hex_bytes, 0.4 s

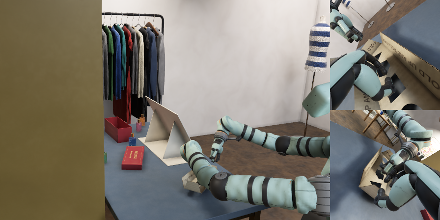R 254 640 1411, -12 98 -18, -52 -22 -82, 8, tips 15 24 90, 15 55 91, 5 36 63. L 186 689 1313, 0 100 0, -54 0 -84, 4, tips 16 -27 90, 15 -49 92, 5 -38 52. Base. Camera 707, 1 27 96, 100 -3 0

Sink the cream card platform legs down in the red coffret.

76D6825BB82B7E59CEE558008008008008008008008008007FF8114B085885E707FFF800800800800800800800800800800800800
